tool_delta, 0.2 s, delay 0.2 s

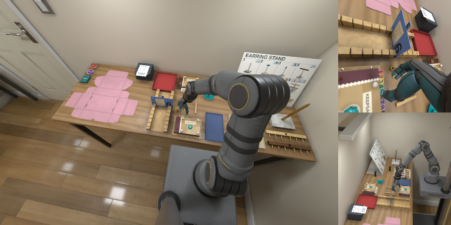R 93 643 387, 20 91 -37, -47 42 78, 43, tips 13 11 104, 18 67 106, 3 67 105. Base. Head 9 60. Camera 708, 0 86 50, 100 0 0

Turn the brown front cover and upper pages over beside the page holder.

R497485503514530558501t500500500i500500500m500499500 B500500500
